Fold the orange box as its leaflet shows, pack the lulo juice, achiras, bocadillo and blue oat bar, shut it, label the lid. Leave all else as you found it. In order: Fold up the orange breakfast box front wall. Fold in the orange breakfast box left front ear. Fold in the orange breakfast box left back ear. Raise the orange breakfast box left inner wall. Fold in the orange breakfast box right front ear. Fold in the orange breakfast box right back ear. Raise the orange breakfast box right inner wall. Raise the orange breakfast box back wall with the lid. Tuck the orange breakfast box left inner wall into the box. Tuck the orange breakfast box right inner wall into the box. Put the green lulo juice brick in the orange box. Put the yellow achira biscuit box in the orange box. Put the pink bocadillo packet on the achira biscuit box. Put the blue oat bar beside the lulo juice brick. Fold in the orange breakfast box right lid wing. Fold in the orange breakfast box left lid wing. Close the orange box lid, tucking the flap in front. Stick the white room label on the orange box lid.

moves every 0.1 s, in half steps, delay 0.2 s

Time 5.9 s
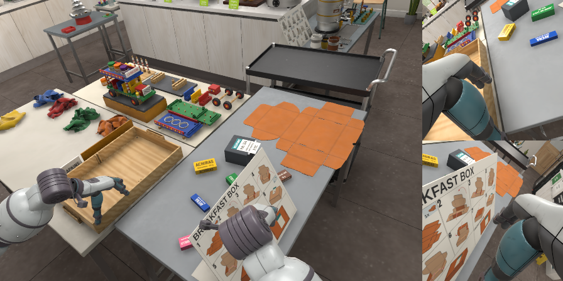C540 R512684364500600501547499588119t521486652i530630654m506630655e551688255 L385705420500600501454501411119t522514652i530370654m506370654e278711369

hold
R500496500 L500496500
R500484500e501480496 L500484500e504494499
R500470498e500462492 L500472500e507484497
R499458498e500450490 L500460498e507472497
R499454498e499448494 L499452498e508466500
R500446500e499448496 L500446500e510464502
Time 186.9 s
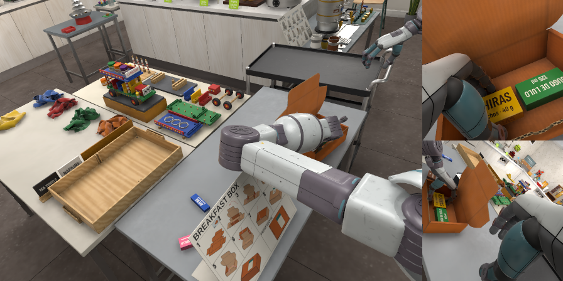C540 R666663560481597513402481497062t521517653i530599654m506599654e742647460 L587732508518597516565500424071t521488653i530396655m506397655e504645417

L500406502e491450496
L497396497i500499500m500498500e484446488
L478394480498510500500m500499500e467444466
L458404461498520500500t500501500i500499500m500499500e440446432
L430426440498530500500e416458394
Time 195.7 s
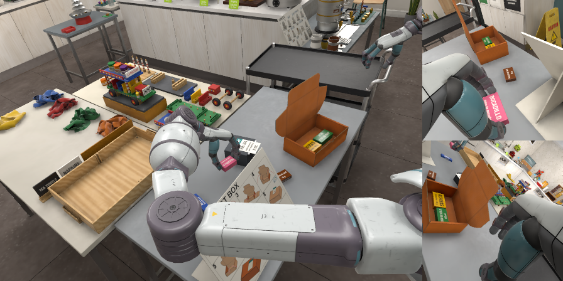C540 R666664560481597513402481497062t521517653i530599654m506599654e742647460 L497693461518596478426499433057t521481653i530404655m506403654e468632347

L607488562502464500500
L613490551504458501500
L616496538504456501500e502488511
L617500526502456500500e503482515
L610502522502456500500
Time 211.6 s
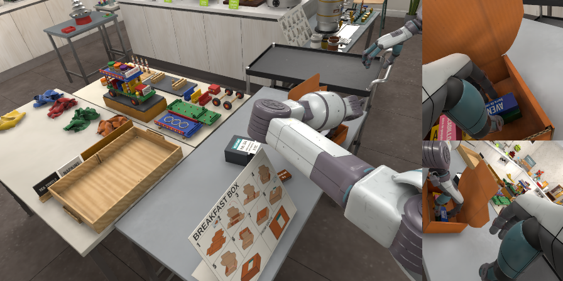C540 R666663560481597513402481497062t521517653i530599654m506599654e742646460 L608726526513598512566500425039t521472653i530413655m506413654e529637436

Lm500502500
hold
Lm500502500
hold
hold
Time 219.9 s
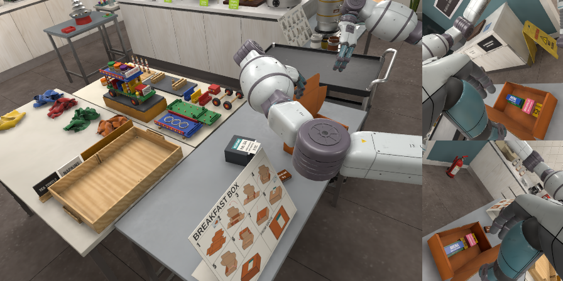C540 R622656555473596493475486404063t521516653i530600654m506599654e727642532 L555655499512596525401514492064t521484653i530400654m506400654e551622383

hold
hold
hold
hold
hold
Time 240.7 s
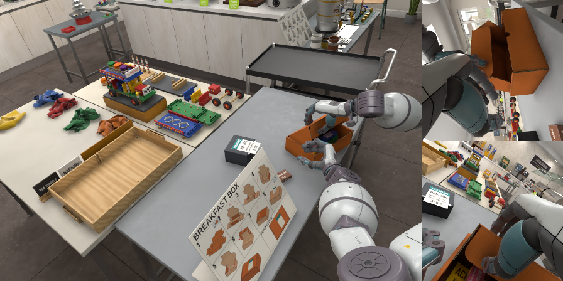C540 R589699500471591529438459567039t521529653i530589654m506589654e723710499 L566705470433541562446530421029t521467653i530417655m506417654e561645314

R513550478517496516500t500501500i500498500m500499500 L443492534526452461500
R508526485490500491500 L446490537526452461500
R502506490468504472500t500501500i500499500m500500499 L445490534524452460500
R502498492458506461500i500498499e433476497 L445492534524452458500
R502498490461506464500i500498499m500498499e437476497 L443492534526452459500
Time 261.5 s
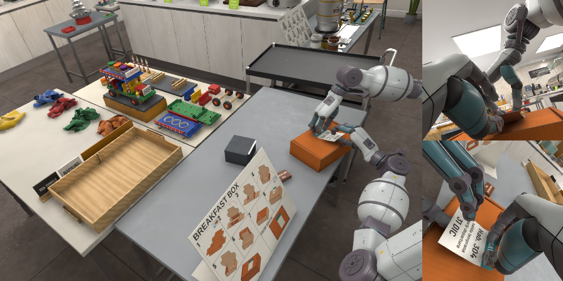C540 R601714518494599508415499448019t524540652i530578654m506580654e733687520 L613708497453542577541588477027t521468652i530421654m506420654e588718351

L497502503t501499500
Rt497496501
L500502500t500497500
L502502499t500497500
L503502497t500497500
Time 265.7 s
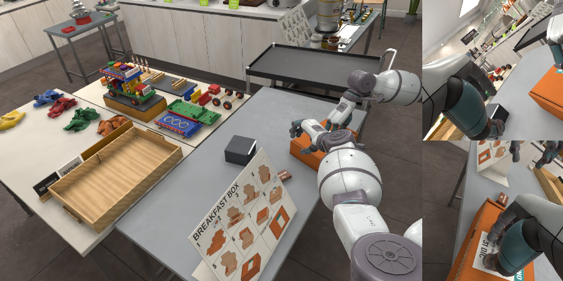C540 R611715503498600502415500448025t521535653i530581654m506581654e740691519 L564688468471586541519547414049t521477653i530407655m506407654e561631312

R533458463511516513500t501497500i500504500m500503500 L500500500
R549478450518524519500t500498500i500502500m500501500
R552492444522528522500t500496500i500504500m500504500
R547494449520526519500
R526498467512516511500t500497500
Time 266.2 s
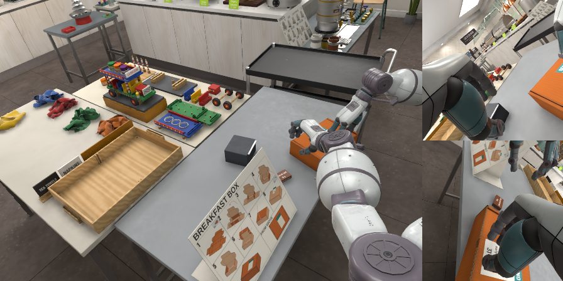C540 R619708494489599514408496460030t522533653i530584654m506583654e753694519 L564688468471587541519547414049t521477653i530407655m506407654e561631312

R509500488
R498500500500500500500
hold
hold
hold
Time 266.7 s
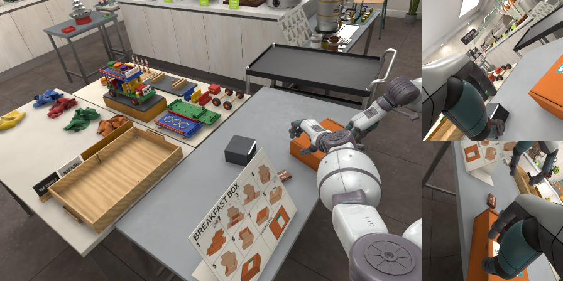C540 R623708489484596522405492469037t521529653i530586654m506587654e757697517 L564688468471587541519547414049t521477653i530407655m506407654e561631312

hold
R500502500 L503498497
hold
hold
hold
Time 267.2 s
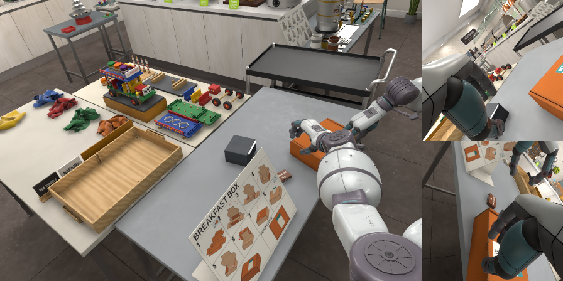C540 R623708489484596522405492469037t521529653i530586654m506587654e757697517 L564688467471587541519547414049t521477653i530407655m506407654e561630312

hold
R503528495503506505500
R507556489506510510500e531536474
R506576491506508508500
R502578499505506505500
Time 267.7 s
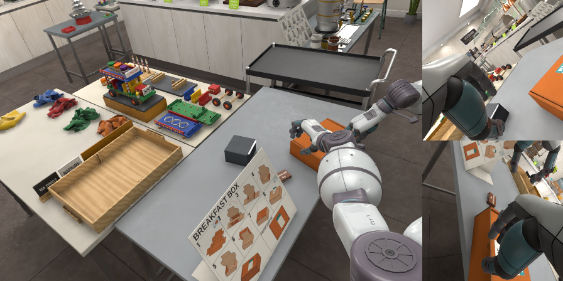C540 R624714488482595525405489472037t521529653i530587654m506587654e761701515 L564688467471587541519547414049t521477653i530407655m506407654e561630312

R494564509503504503500
R485542521
R477518529
R477506529
R479500530
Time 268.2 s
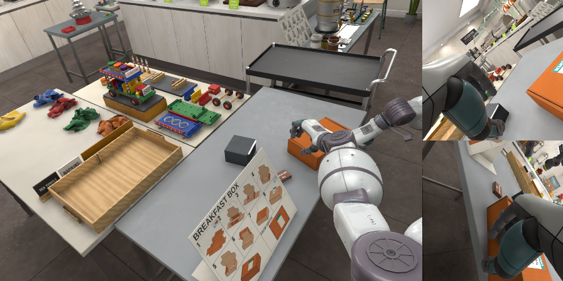C540 R621727491480594528404488475037t521529653i530587654m506586654e763707510 L564688467471587541519547414049t521477653i530407655m506407654e561630312

R481500530m500501501
R479500530
R482498525i500501500m500502500
R506484501
R529462482t500498500i500502500m500502500
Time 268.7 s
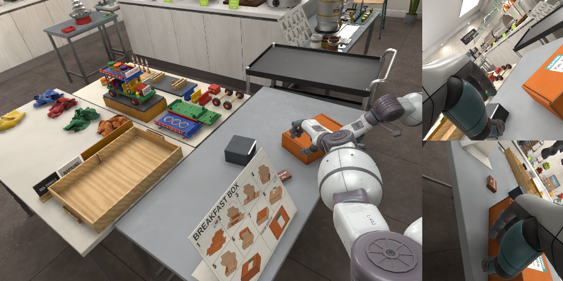C540 R616727499481594528404488475037t521529653i530587654m506587655e759705512 L564688467471587541519547414049t521477653i530407655m506407654e561630312

R534426485t500497500i500503500m500502500e517470523
R532396503500500502500t500498500i500502500m500501500
R535394527496502501500t500496500i500504500m500504500
R544410547494506501500t500498500i500501500m500501500
R554422568491508502500t500495500i500504500m500504500
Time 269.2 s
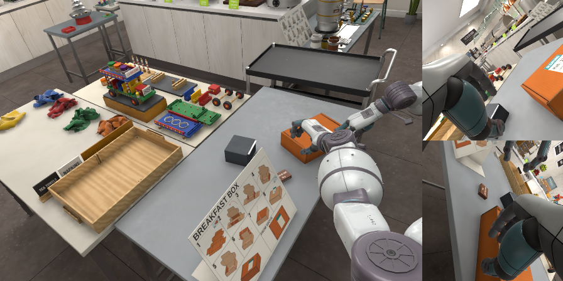C540 R624707499479594527404486475044t521526653i530590655m506590655e764696518 L564688467471587541519547414049t521477653i530407655m506407654e561630312

R561432580489510502500t500498500i500501500m500501500
R561440582489510502500t500496500i500504500m500504500
R556446577491508502500t500499500i500501500m500501500
R543458562491508502500t500496500i500504500m500504500
R533468545494506501500t500495500i500505500m500505500
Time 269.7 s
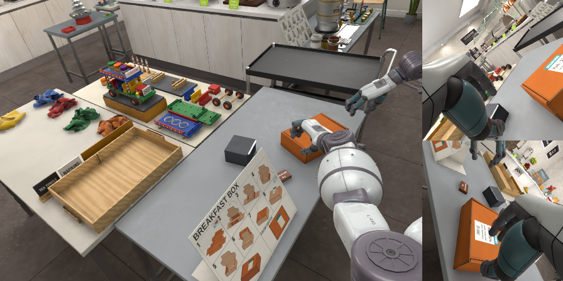C540 R640689518479595521403482484053t521522653i530595655m506595655e780685522 L564688467471587541519547414049t521477653i530407655m506407654e561630312

R517484525i500504500m500504500
R506494510
hold
hold
hold
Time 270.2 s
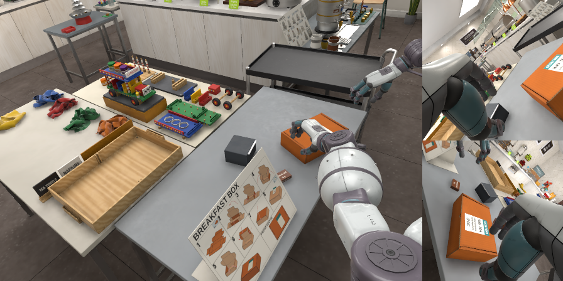C540 R644684525479596519403481487062t521517653i530599655m506599655e784682523 L564688467471587541519547414049t521477653i530407655m506407654e561630312

hold
hold
hold
hold
hold
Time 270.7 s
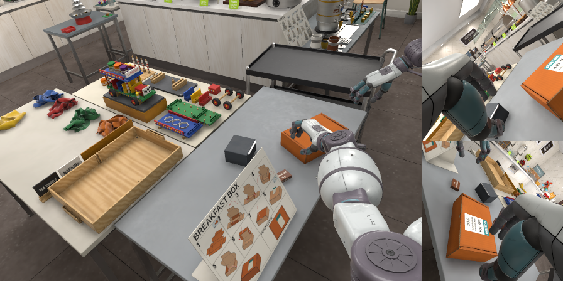C540 R644684524479596519403481487062t521517653i530599655m506599655e784682523 L564688467471587541519547414049t521477653i530407655m506407654e561630312

hold
hold
hold
hold
hold
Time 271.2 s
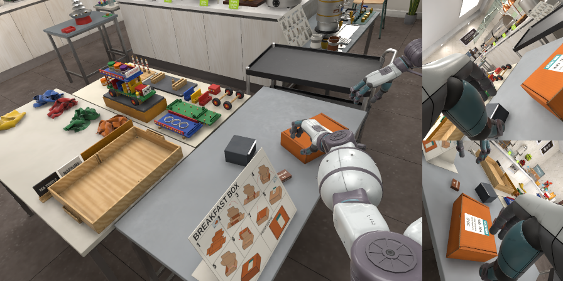C540 R644684524479596519403481487062t521517653i530599655m506599655e784682523 L564688467471587541519547414049t521477653i530407655m506407654e561630312

done
